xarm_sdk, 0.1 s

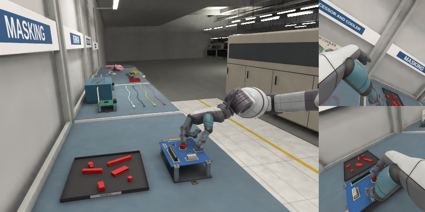R 586 -503 86, 67 39 -63, 52 -85 3, 19, tips 22 31 153, 24 86 154, 9 54 93. L 711 41 358, 19 -92 -34, -96 -10 -26, 119, tips 21 13 152, 30 -130 154, 6 -130 154. Base. Camera 1048 144 434, -44 -86 -26, -88 47 -3
right.set_servo_cartesian([585.9, -503.2, 86.3, 177.1, -50.7, 33.7])
right.set_gripper_position(135)
right.move_thumb(21.6, 30.6, 152.9)
right.move_index(24.5, 85.6, 154.3)
right.move_middle(8.9, 54.1, 92.9)
left.set_servo_cartesian([711.2, 40.6, 358.0, -142.7, -64.7, -118.7])
left.set_gripper_position(850)
left.move_thumb(21.3, 13.5, 151.9)
left.move_index(29.9, -129.6, 153.6)
left.move_middle(5.8, -130.1, 154.5)
base.move(0.0, 0.0, 0.0)

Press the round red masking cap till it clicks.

right.set_servo_cartesian([587.2, -502.8, 67.3, 179.6, -50.0, 31.8])
right.set_gripper_position(136)
right.move_thumb(21.7, 30.3, 152.9)
right.move_index(22.2, 85.5, 155.3)
right.move_middle(8.9, 54.2, 92.2)
left.set_servo_cartesian([713.2, 39.0, 357.1, -143.0, -64.6, -118.5])
